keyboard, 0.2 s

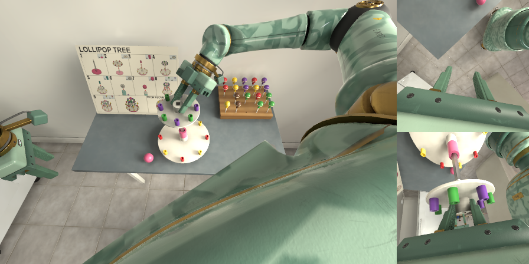R -60 378 317, -56 67 -49, 65 0 -76, 31. L -395 403 134, 0 100 0, 57 0 -82, 48. Base. Head -33 60. Camera 637, 0 86 51, 100 0 0

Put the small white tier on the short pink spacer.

R> f4 x31
